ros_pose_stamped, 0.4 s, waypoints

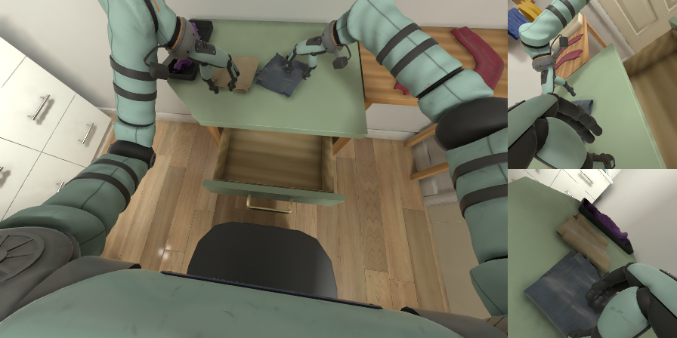R 677 -53 802, 3 8 -100, 39 92 9, 39, tips 13 14 104, 18 65 105, 4 66 106. L 526 140 875, 0 0 -100, -40 92 0, 24, tips 13 -21 105, 18 -57 105, 4 -58 105. Base. Camera 209 10 1202, 33 8 -94, 13 -99 -4
right_pose: {position: {x: 0.6771, y: -0.0532, z: 0.8016}, orientation: {x: 0.202, y: 0.979, z: 0.042, w: 0.005}}
right_gripper: {position: 0.0388}
right_thumb: {thumb_x: 0.0125, thumb_y: 0.0139, thumb_z: 0.1045}
right_index: {index_x: 0.0175, index_y: 0.0651, index_z: 0.1051}
right_middle: {middle_x: 0.0037, middle_y: 0.0655, middle_z: 0.1056}
left_pose: {position: {x: 0.5263, y: 0.1403, z: 0.8751}, orientation: {x: 0.203, y: -0.979, z: 0.000, w: 0.000}}
left_gripper: {position: 0.0239}
left_thumb: {thumb_x: 0.0127, thumb_y: -0.0212, thumb_z: 0.1047}
left_index: {index_x: 0.0180, index_y: -0.0574, index_z: 0.1052}
left_middle: {middle_x: 0.0039, middle_y: -0.0580, middle_z: 0.1051}
base: {forward: 0.0000, left: 0.0000, turn_left: 0.000}

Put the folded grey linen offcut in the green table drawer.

right_pose: {position: {x: 0.6837, y: -0.0523, z: 0.7927}, orientation: {x: 0.203, y: 0.978, z: 0.042, w: 0.007}}
right_gripper: {position: 0.0389}
right_thumb: {thumb_x: 0.0122, thumb_y: 0.0137, thumb_z: 0.1045}
right_index: {index_x: 0.0175, index_y: 0.0652, index_z: 0.1051}
right_middle: {middle_x: 0.0037, middle_y: 0.0656, middle_z: 0.1055}
left_pose: {position: {x: 0.5266, y: 0.1405, z: 0.8748}, orientation: {x: 0.203, y: -0.979, z: 0.000, w: 0.001}}
left_gripper: {position: 0.0238}
left_thumb: {thumb_x: 0.0126, thumb_y: -0.0217, thumb_z: 0.1043}
left_index: {index_x: 0.0183, index_y: -0.0579, index_z: 0.1051}
left_middle: {middle_x: 0.0044, middle_y: -0.0577, middle_z: 0.1055}
base: {forward: -0.0001, left: -0.0001, turn_left: 0.000}
